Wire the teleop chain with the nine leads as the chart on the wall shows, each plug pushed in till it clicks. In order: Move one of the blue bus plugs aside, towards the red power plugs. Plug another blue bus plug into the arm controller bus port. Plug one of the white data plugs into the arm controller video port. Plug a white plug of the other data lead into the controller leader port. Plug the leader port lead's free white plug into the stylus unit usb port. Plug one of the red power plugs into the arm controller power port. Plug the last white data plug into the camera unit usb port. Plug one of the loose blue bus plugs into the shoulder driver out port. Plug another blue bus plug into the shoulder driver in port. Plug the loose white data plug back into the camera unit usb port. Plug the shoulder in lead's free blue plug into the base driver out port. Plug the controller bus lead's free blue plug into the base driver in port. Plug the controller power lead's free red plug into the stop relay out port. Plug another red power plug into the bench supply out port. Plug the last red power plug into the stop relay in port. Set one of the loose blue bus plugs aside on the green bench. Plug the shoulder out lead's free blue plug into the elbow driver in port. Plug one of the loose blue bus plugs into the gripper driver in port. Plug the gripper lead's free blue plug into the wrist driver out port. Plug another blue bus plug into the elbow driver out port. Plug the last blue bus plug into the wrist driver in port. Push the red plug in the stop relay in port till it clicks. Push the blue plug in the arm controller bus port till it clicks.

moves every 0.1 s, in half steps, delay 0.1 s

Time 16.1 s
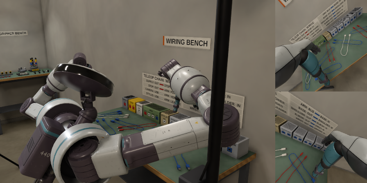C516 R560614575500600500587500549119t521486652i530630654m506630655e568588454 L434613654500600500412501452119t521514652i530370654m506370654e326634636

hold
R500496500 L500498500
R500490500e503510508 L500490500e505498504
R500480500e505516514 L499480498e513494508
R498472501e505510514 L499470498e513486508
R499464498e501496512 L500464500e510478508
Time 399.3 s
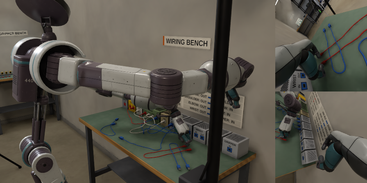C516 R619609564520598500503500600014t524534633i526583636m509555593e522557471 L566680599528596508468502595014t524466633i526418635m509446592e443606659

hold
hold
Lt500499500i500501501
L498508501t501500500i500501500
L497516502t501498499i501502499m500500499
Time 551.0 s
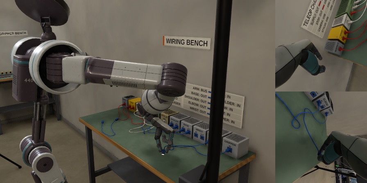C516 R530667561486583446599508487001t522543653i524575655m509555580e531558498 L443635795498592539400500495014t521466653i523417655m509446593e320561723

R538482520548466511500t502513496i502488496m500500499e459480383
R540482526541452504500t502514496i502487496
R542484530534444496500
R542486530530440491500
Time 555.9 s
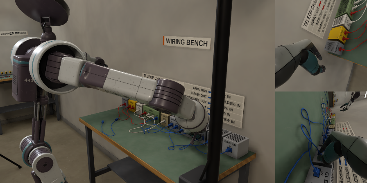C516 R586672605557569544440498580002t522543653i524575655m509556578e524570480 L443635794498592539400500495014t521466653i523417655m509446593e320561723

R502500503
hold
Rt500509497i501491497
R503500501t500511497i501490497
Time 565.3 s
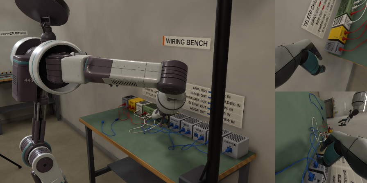C516 R535660637549570552428498569014t521534653i523583655m509554592e531555497 L443635794498592539400500495014t521466653i523417655m509446593e320561723

R395496591500488500500
R395498591500488500500
R398498591500486500500
R395502591501486502500e499498616
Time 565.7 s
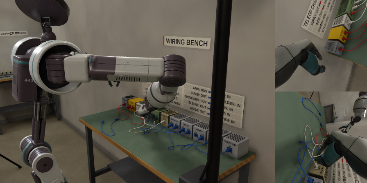C516 R514659656544570555423499563014t521534653i523583655m509554592e534553518 L443635794498592539400500495014t521466653i523417655m509446593e320561723

R395504591501488502500e493498618
R396502592500488500500e487502620
R396504592500488500500e480506620
R395508591500488500500e475508621
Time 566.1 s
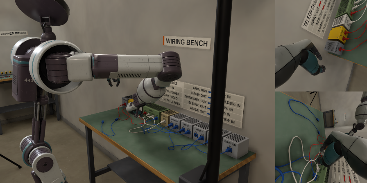C516 R492660675539571559417499556014t521534653i523583655m509554592e532553543 L443635794498592539400500495014t521466653i523417655m509446593e320561723

R395506591500488500500e467508619
R396508590500488500500e460508616
R399506590500488500500e454506614
R405508581500490500500
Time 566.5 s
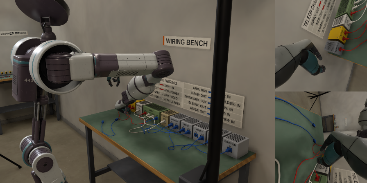C516 R470662693534571562413499549014t521534653i523583655m509554592e526554567 L444634794498592539400500495014t521466653i523417655m509446593e320561723

R418506568500492500500
R439502553500494500500
R460502537500494500500
R477502520
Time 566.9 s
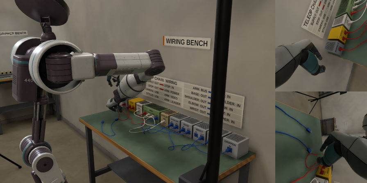C516 R454663706531571563411499545014t521534653i523583655m509554592e516555586 L443635795498592539400500495014t521466653i523417655m509446593e320561723

R491500508
hold
hold
hold
R496522501
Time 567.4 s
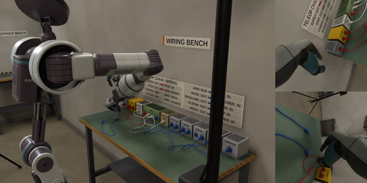C516 R452663708530571564410499544014t521534653i523583655m509554592e514555589 L443635794498592539400500495014t521466653i523417655m509446593e320561723

R493542500
R491554501501500502500
R495548503
R496544501
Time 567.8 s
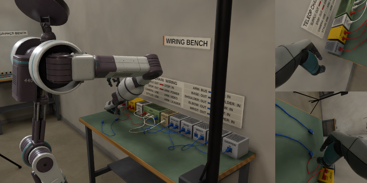C516 R451670708530571564410499544014t521534653i523583655m509554592e514563589 L443635794498592539400500495014t521466653i523417655m509446593e320561723

R497534499
R500520500
R500508500
hold
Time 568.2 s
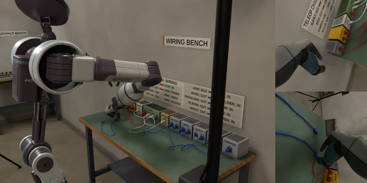C516 R450677708529571564410498544014t521534653i523583655m509554592e513570588 L443635794498592539400500495014t521466653i523417655m509446593e320561723

hold
R500502500500504500500t500502500i500497500
R498506501502510499500t500503500i500498500
R498510501502514499500t500501500i499500500
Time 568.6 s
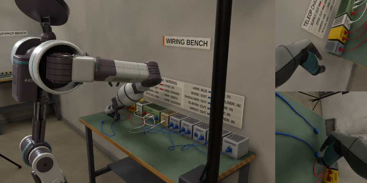C516 R450677708531571564411498545013t522535653i523581655m509554592e513571588 L443635794498592539400500495014t521466653i523417655m509446593e320561723

R497514499500512500500t500501500i500499500
R498514501500508500500t500504499i500495499m500500499
R500516500t500501500i500499500m500500501
R500512500t500499500
